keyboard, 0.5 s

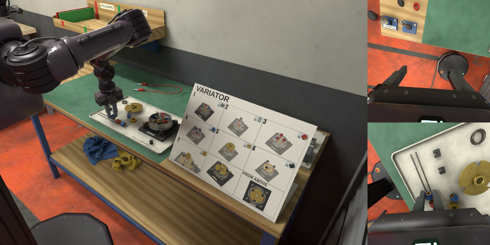R -321 625 993, 0 100 0, 79 -1 61, 19. L -793 380 1194, 0 100 0, 86 0 -52, 110. Base. Camera 661, 0 56 83, 100 0 0

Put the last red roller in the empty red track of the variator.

R> a11 f8 w7 k7 q14 l6 x19
